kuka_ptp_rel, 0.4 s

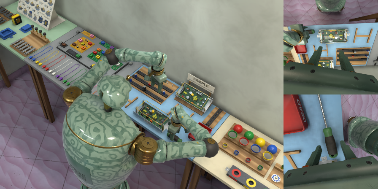R joints 89 45 -97 115 -134 97 -52, 436 -187 42, 1 -2 -100, -100 -7 -1, 58. L joints 112 8 -75 86 153 -137 -63, 458 -7 315, 0 -1 -100, 26 97 0, 50. Torso joints 278. Base. Camera -539 -695 1602, 52 41 -75, 64 -77 2

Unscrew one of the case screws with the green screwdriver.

R: PTP_REL {A1 -2.55, A2 -0.70, A3 -1.07, A4 -1.69, A5 -1.91, A6 -2.50, A7 0.61}
